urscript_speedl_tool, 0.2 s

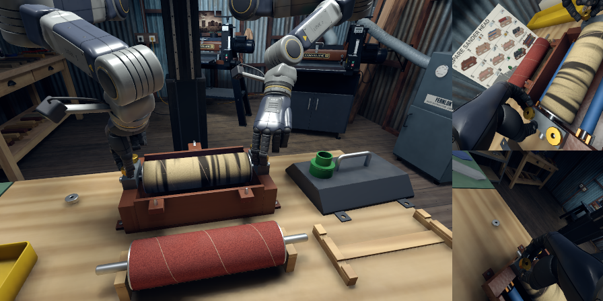R -207 272 417, 0 100 0, -56 0 83, 18, tips 15 31 124, 24 64 125, 6 64 125, -10 43 56, -22 42 51. L 85 278 477, 1 100 0, 30 -1 95, 28, tips 15 -26 124, 24 -69 126, 7 -68 125, -10 -41 60, -22 -40 54. Base. Camera 397, 0 48 88, 100 0 0

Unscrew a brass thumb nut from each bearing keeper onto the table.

speedl(in_tool([0.000, 0.000, 0.000, 0.00, 0.00, 0.00]), a=5) # right
rq_move(248) # right
set_thumb([0.000, 0.000, 0.000]) # right
set_index([0.000, 0.000, 0.000]) # right
set_middle([0.000, 0.000, 0.000]) # right
set_ring([0.000, 0.000, 0.000]) # right
set_little([0.000, 0.000, 0.000]) # right
speedl(in_tool([-0.006, -0.003, -0.007, 0.03, 0.03, 0.92]), a=5) # left
rq_move(183) # left
set_thumb([0.000, 0.000, 0.000]) # left
set_index([0.000, 0.000, 0.000]) # left
set_middle([0.000, 0.000, 0.000]) # left
set_ring([0.000, 0.007, 0.026]) # left
set_little([0.004, 0.001, 0.013]) # left
set_base([0.000, 0.000, 0.00])
